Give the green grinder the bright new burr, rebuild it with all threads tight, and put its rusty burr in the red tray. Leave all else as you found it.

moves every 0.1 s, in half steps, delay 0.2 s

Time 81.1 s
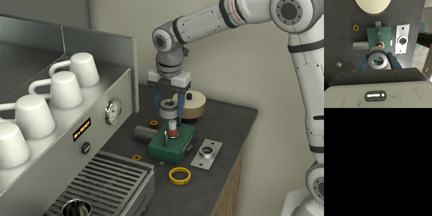C533 R500685529500600501591500460057e564588477

R399582488
R401588487
R407588488
R429578491
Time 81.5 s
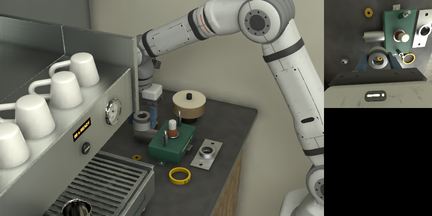C533 R479700526501600500591499460057e545600483

R456564495
R482542497
R496522499500500502511
R500508500
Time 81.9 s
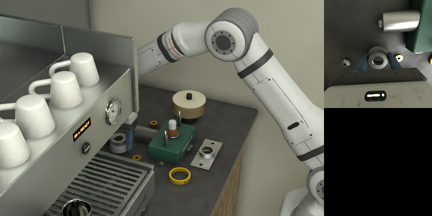C533 R466714525501600500591499460057e535608485

hold
hold
hold
hold
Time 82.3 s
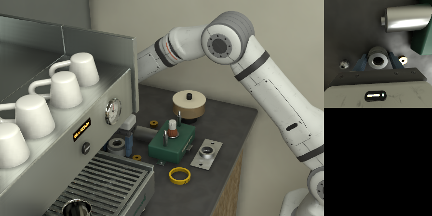C533 R465717525500600500591500460068e534609486

R500474500
R502446500500502500462
R506418501500514500500
R516406502500530500500
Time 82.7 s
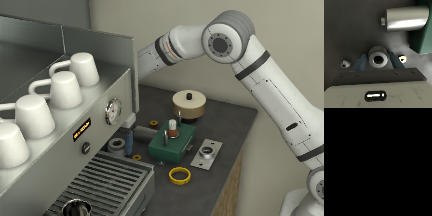C533 R465714525500600500591500459068e534609486

R536396506500552500500
R560394507500572500500
R584404509500586500500
R597420511500594500500
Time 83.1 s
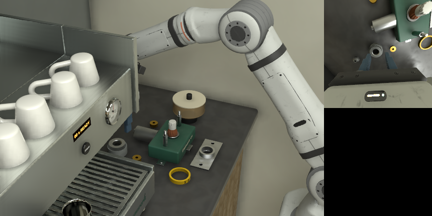C533 R473691526500600500571500429032e547598481

R607440515500598500500
R611462515500598498500
R595504511500594498500
R573548509500584498500
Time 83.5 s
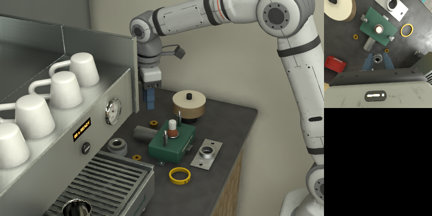C533 R495677528499600500507500400030e565588475

R545584507500568500500
R522596503500550500500
R508578501500526500500
R502552500500508498481
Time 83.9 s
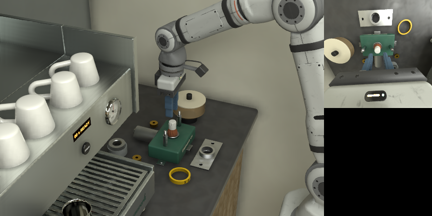C533 R506692530500600500457500410030e567587477

R500524500
R500508500
R500502500
R500500500
